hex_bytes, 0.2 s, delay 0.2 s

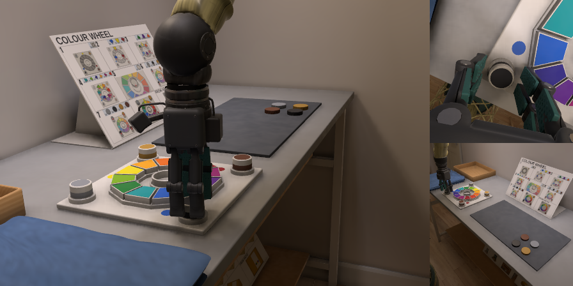R -45 295 669, -1 100 1, 16 -1 99, 56. Camera 343, -1 30 95, 100 3 0

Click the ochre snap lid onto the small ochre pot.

7DF88772B80080080080F
